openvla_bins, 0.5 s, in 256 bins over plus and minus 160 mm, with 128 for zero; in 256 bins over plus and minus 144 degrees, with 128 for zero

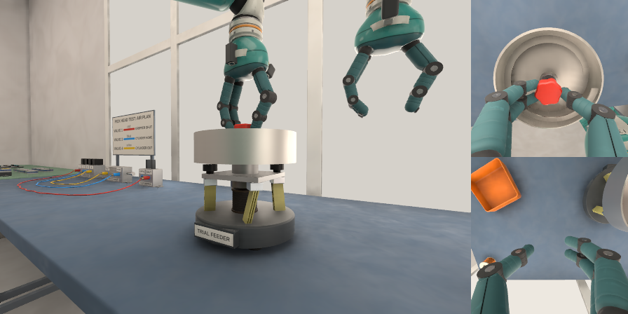R 243 -84 340, 0 100 2, -86 -1 50, 48, tips 0 -33 145, 12 32 146, -12 32 146. L 18 -56 378, 0 100 3, 68 2 -73, 30, tips 0 24 145, 12 -24 146, -12 -23 146. Base. Camera 144, 0 -100 -2

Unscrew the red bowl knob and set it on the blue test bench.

128 128 128 128 128 128 97 128 128 128 128 128 128 128 128 128 128 128 129 128 72 127 31 128 130 130 128 127 129 128 127 129 128 128 128
